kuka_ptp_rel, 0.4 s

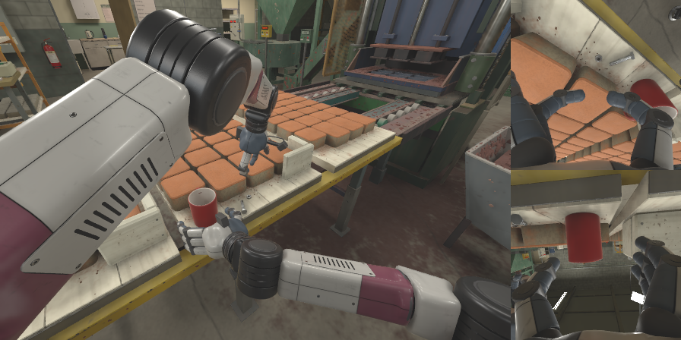R joints 81 3 88 101 7 47 156, 536 268 867, 52 77 -38, -83 56 0, 106, tips 0 -63 145, 23 61 147, 0 61 147, -23 61 147. L joints 133 -13 -17 54 13 -63 -4, 746 236 905, 5 17 -98, -100 4 -4, 27, tips 0 24 129, 23 -103 129, 0 -22 131, -23 -103 129. Torso joints 129. Camera 225 29 1284, 78 28 -57, 33 -94 0

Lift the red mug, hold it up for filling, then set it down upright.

R: PTP_REL {A1 -1.54, A2 0.08, A3 2.64, A4 -3.09, A5 1.98, A6 -2.73, A7 -4.41}
R: GRIP(106.7)
L: PTP_REL {A1 0.02, A2 -0.03, A3 0.01, A4 0.07, A5 0.01, A6 0.02, A7 0.01}
L: GRIP(27.1)
